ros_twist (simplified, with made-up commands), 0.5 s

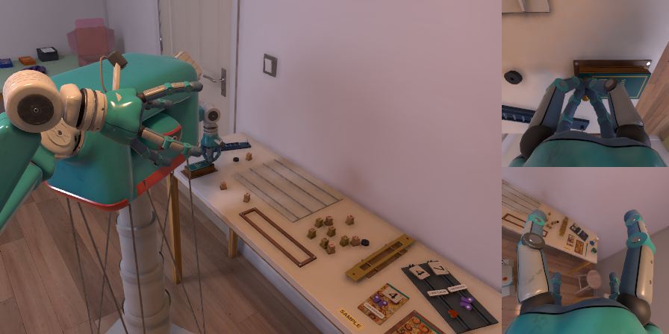R 376 -288 620, 54 77 -34, 77 -61 -15, 126, tips 0 -73 123, 72 0 123, 0 72 123, -72 0 123. L -38 525 53, 0 0 -100, 29 -96 0, 2, tips 0 8 122, 7 0 121, 0 -7 121, -7 0 121. Base. Camera 728 -792 898, -35 79 -50, 90 43 5

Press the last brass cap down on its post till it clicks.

right_twist: {linear: {x: 0.000, y: 0.000, z: 0.000}, angular: {x: 0.00, y: 0.00, z: 0.00}}
right_gripper: {position: 0.126}
right_thumb: {thumb_x: 0.000, thumb_y: 0.000, thumb_z: 0.000}
right_index: {index_x: 0.000, index_y: 0.000, index_z: 0.000}
right_middle: {middle_x: 0.000, middle_y: 0.000, middle_z: 0.000}
right_ring: {ring_x: 0.000, ring_y: 0.000, ring_z: 0.000}
left_twist: {linear: {x: 0.000, y: 0.000, z: 0.050}, angular: {x: 0.01, y: 0.00, z: 0.00}}
left_gripper: {position: 0.056}
left_thumb: {thumb_x: 0.000, thumb_y: 0.085, thumb_z: 0.019}
left_index: {index_x: 0.094, index_y: 0.000, index_z: 0.022}
left_middle: {middle_x: 0.000, middle_y: -0.093, middle_z: 0.020}
left_ring: {ring_x: -0.094, ring_y: 0.000, ring_z: 0.021}
cmd_vel: {linear: {x: 0.000, y: 0.000}, angular: {z: 0.000}}
